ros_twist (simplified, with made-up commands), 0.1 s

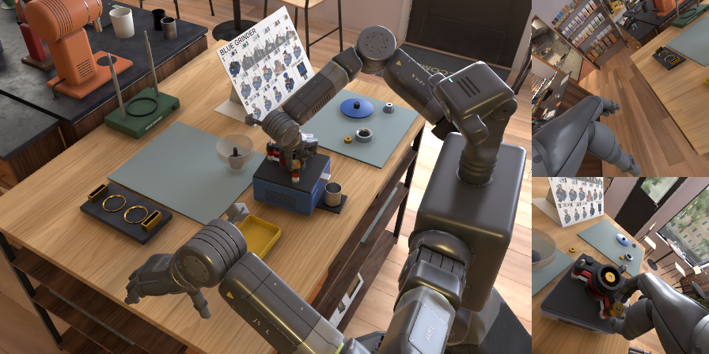R 455 -154 184, 0 0 -100, -12 -99 0, 34, tips 15 22 124, 23 71 125, 6 71 125, -10 40 66, -21 39 60. L 399 487 408, 0 0 -100, -100 0 0, 96, tips 15 12 123, 21 -106 124, 4 -106 125, -13 -107 122, -28 -104 102. Base. Camera 27 858 1142, 34 -65 -68, -90 -44 -2

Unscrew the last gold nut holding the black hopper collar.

right_twist: {linear: {x: -0.003, y: 0.001, z: 0.002}, angular: {x: 0.00, y: 0.00, z: 0.00}}
right_gripper: {position: 0.032}
right_thumb: {thumb_x: -0.001, thumb_y: 0.015, thumb_z: 0.000}
right_index: {index_x: 0.000, index_y: -0.021, index_z: 0.000}
right_middle: {middle_x: 0.000, middle_y: -0.015, middle_z: 0.000}
right_ring: {ring_x: 0.000, ring_y: 0.000, ring_z: 0.000}
right_little: {little_x: 0.000, little_y: 0.000, little_z: 0.000}
left_twist: {linear: {x: -0.004, y: 0.001, z: 0.001}, angular: {x: 0.00, y: 0.00, z: 0.00}}
left_gripper: {position: 0.096}
left_thumb: {thumb_x: 0.000, thumb_y: 0.000, thumb_z: 0.000}
left_index: {index_x: 0.000, index_y: 0.000, index_z: 0.000}
left_middle: {middle_x: 0.000, middle_y: 0.000, middle_z: 0.000}
left_ring: {ring_x: 0.000, ring_y: 0.000, ring_z: 0.000}
left_little: {little_x: 0.000, little_y: 0.000, little_z: 0.000}
cmd_vel: {linear: {x: 0.000, y: 0.000}, angular: {z: 0.00}}
